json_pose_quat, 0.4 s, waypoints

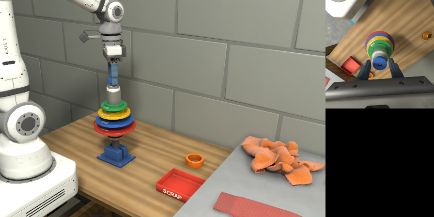R 386 -59 314, 0 0 -100, 62 78 0, 46. Camera -396 -773 643, 77 50 -38, 55 -83 2
{"arm": {"position": [0.386, -0.059, 0.314], "rotation": [0.001, 0.328, 0.945, -0.001], "gripper": 0.046}}

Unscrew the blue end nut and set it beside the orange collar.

{"arm": {"rotation": [0.000, 0.724, 0.690, 0.000]}}
